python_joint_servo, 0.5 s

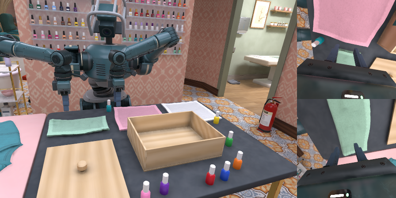R joints 126 58 -117 120 -72 85 -34, 382 -247 99, 0 0 -100, 100 0 0, 46. L joints 124 8 -112 100 -58 71 -11, 382 -22 101, 0 1 -100, 100 -1 0, 46. Torso joints 254. Base. Camera 1243 -193 457, -87 33 -36, 34 94 6
right.servo_j([2.197, 1.021, -2.040, 2.090, -1.264, 1.489, -0.587])
right.gripper.move(0.046)
left.servo_j([2.163, 0.148, -1.954, 1.741, -1.011, 1.246, -0.200])
left.gripper.move(0.046)
torso.move(0.254)
base.move(0.000, 0.000, 0.000)

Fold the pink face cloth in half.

right.servo_j([2.197, 1.022, -2.040, 2.090, -1.264, 1.489, -0.588])
left.servo_j([2.163, 0.147, -1.954, 1.740, -1.011, 1.247, -0.199])
base.move(0.011, 0.075, -0.001)
